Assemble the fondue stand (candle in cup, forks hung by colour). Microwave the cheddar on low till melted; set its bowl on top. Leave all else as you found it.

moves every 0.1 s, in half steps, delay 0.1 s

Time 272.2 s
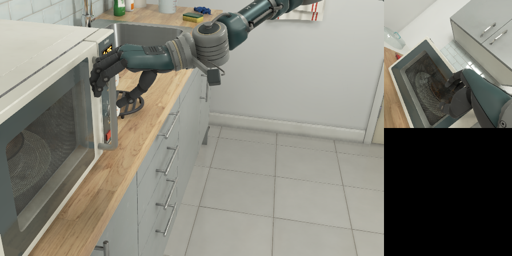C527 R465586446436577495431440460040t515519624i521574625m504575625r487575622l473577609e571538511

hold
hold
hold
hold
hold
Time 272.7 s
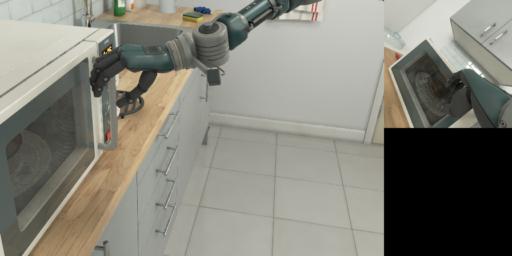C527 R465586446436577495431440460040t515519624i521574625m504575625r487575622l473577609e571538511

hold
hold
hold
hold
hold
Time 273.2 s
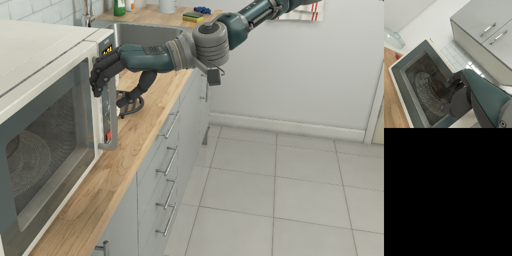C527 R465586446436577495431440460040t515519624i521574625m504575625r487575622l473577609e571538511

hold
hold
hold
hold
hold
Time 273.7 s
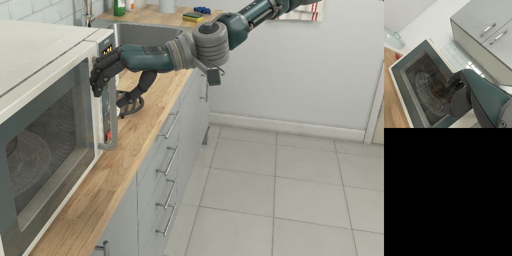C527 R465586446436577495431440460040t515519624i521574625m504575625r487575622l473577609e571538511

hold
hold
hold
hold
hold
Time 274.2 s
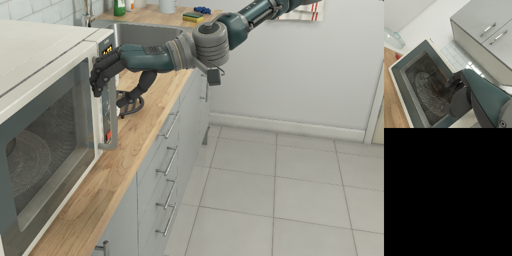C527 R465586446436577495431440460040t515519624i521574625m504575625r487575622l473577609e571538511

hold
hold
hold
hold
hold
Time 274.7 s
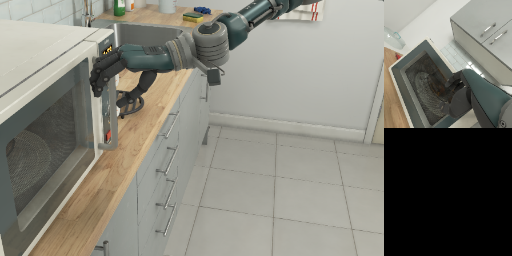C527 R465586446436577495431440460040t515519624i521574625m504575625r487575622l473577609e571538511

hold
hold
hold
hold
hold
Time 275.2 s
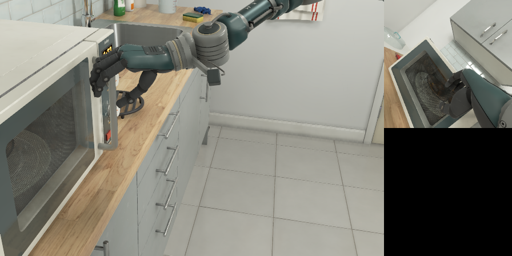C527 R465586446436577495431440460040t515519624i521574625m504575625r487575622l473577609e571538511

hold
hold
hold
hold
hold
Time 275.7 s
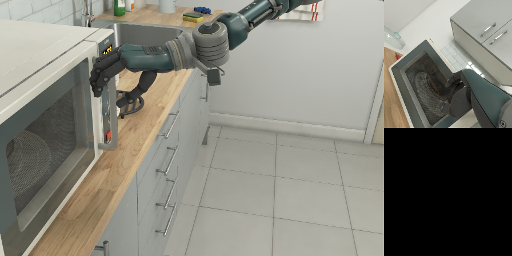C527 R465586446436577495431440460040t515519624i521574625m504575625r487575622l473577609e571538511

hold
hold
hold
hold
hold
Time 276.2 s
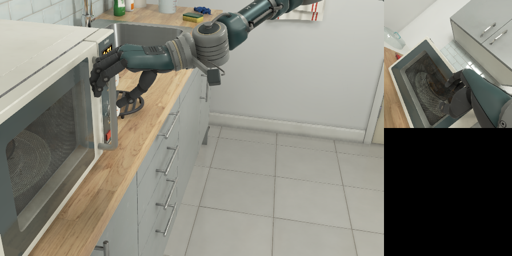C527 R465586446436577495431440460040t515519624i521574625m504575625r487575622l473577609e571538511

hold
hold
hold
hold
hold
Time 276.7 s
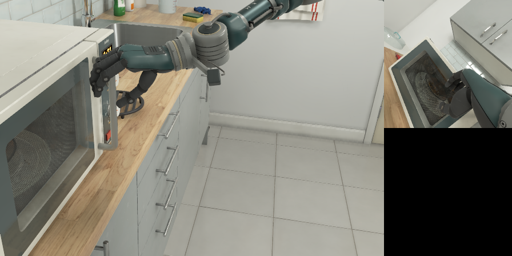C527 R465586446436577495431440460040t515519624i521574625m504575625r487575622l473577609e571538511

hold
hold
hold
hold
hold
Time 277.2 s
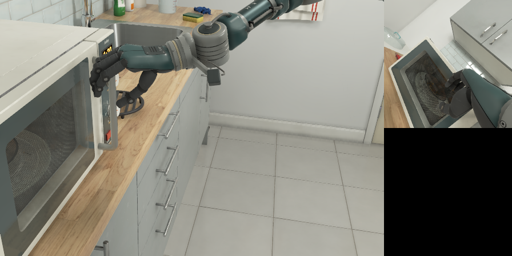C527 R465586446436577495431440460040t515519624i521574625m504575625r487575622l473577609e571538511

hold
hold
hold
hold
hold
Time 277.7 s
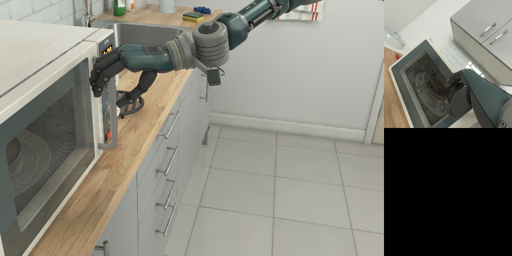C527 R465586446436577495431440460040t515519624i521574625m504575625r487575622l473577609e571538511

hold
hold
hold
hold
hold
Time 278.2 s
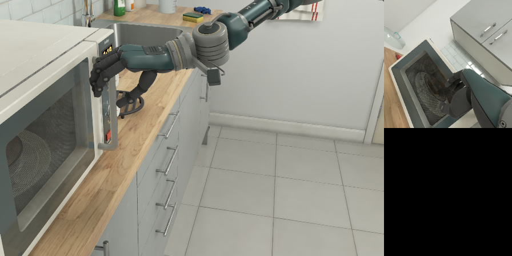C527 R465586446436577495431440460040t515519624i521574625m504575625r487575622l473577609e571538511

hold
hold
hold
hold
hold
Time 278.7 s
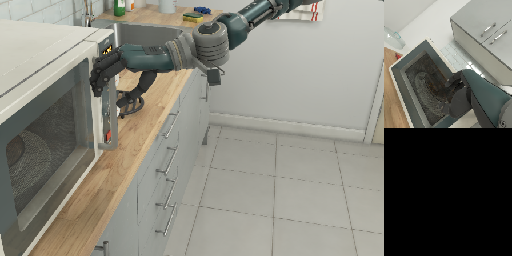C527 R465586446436577495431440460040t515519624i521574625m504575625r487575622l473577609e571538511

hold
hold
hold
hold
hold
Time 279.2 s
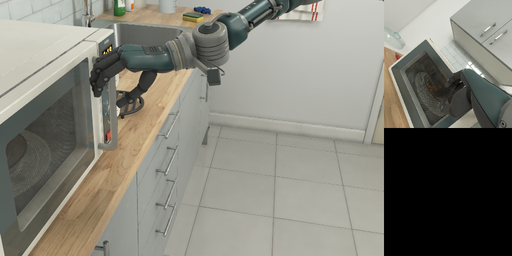C527 R465586446436577495431440460040t515519624i521574625m504575625r487575622l473577609e571538511

hold
hold
hold
hold
hold
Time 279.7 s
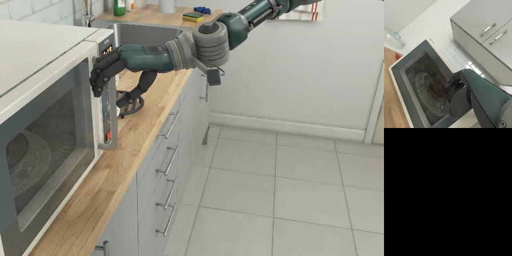C527 R465586446436577495431440460040t515519624i521574625m504575625r487575622l473577609e571538511

hold
hold
hold
hold
hold
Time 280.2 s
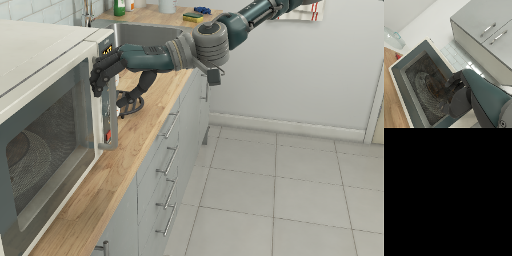C527 R465586446436577495431440460040t515519624i521574625m504575625r487575622l473577609e571538511

hold
hold
hold
hold
hold
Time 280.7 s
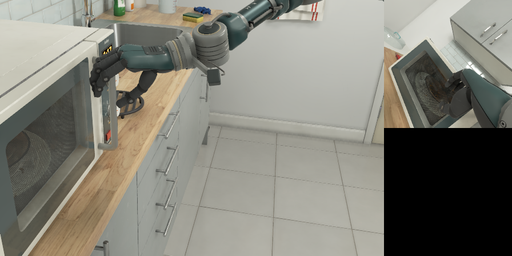C527 R465586446436577495431440460040t515519624i521574625m504575625r487575622l473577609e571538511

hold
hold
hold
hold
hold
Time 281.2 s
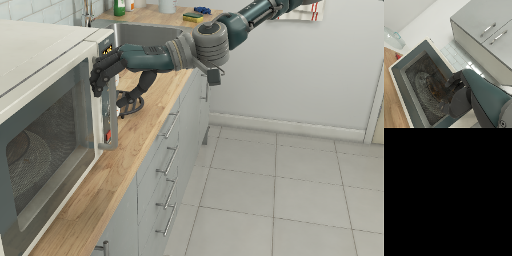C527 R465586446436577495431440460040t515519624i521574625m504575625r487575622l473577609e571538511

hold
hold
hold
hold
hold
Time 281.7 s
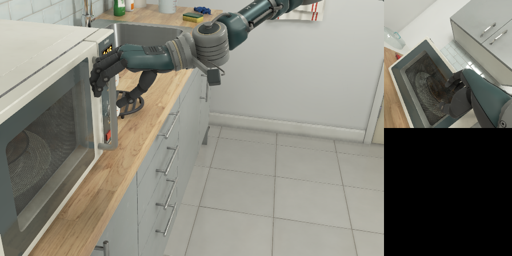C527 R465586446436577495431440460040t515519624i521574625m504575625r487575622l473577609e571538511

hold
hold
hold
hold
hold
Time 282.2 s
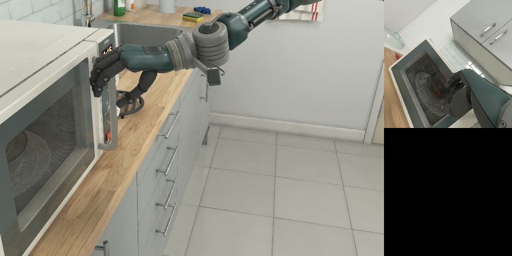C527 R465586446436577495431440460040t515519624i521574625m504575625r487575622l473577609e571538511

hold
hold
hold
hold
hold
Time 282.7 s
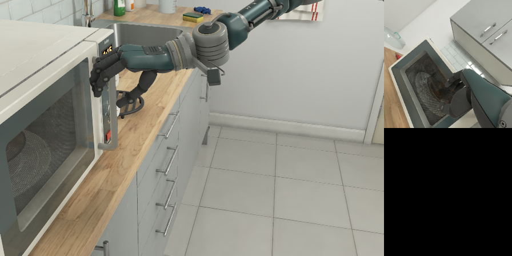C527 R465586446436577495431440460040t515519624i521574625m504575625r487575622l473577609e571538511

hold
hold
hold
hold
hold
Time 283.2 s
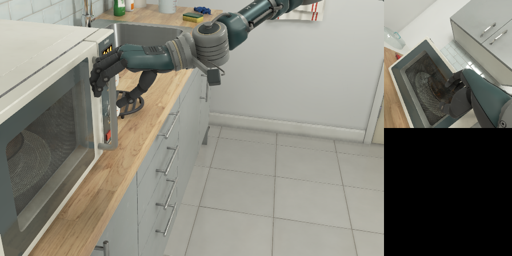C527 R465586446436577495431440460040t515519624i521574625m504575625r487575622l473577609e571538511

hold
hold
hold
hold
hold
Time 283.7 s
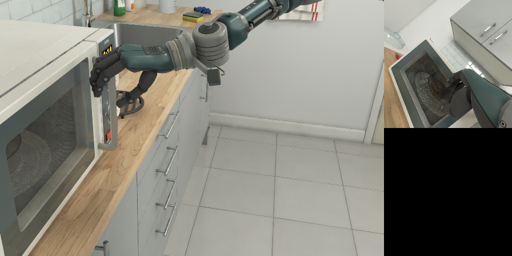C527 R465586446436577495431440460040t515519624i521574625m504575625r487575622l473577609e571538511

hold
hold
hold
hold
hold
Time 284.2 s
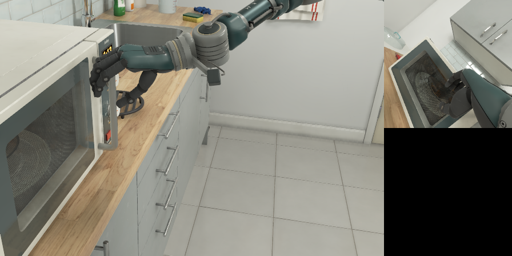C527 R465586446436577495431440460040t515519624i521574625m504575625r487575622l473577609e571538511

hold
hold
hold
hold
hold
